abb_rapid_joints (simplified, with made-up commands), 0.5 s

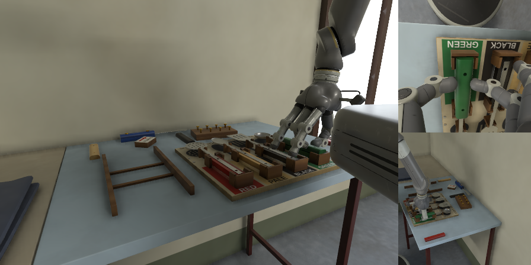R joints -2 20 -1 135 11 36 -140, 410 57 45, -8 18 -98, -40 90 19, 21, tips 0 -24 158, 30 94 176, 0 20 161, -30 97 176. Torso joints 719. Camera -166 371 248, 97 -2 -26, -3 -100 -2
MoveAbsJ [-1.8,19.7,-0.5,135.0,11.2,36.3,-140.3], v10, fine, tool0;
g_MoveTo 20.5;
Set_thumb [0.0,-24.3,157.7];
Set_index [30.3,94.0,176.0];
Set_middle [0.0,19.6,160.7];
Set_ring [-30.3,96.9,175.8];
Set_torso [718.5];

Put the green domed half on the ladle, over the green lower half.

MoveAbsJ [-1.8,19.3,-0.6,134.8,10.8,36.7,-140.2], v10, fine, tool0;
g_MoveTo 24.4;
Set_thumb [0.0,-26.9,157.5];
Set_index [30.3,94.1,175.9];
Set_middle [0.0,22.0,160.9];
Set_ring [-30.3,96.6,176.0];
